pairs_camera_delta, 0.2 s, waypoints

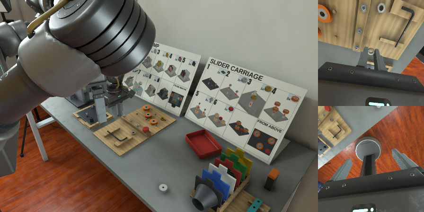R -164 -2 643, 0 83 55, 40 51 -76, 110. L -182 39 1075, 0 83 56, -68 41 -61, 17. Base. Camera 680, 0 -83 -55

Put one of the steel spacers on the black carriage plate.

R: position x=+0 y=+0 z=+0 | L: position x=-31 y=-33 z=+8 rotation rx=+0.0 ry=-3.2 rz=-1.5 grip=-7 | base forward=+0 left=+0 turn_left=+0.0
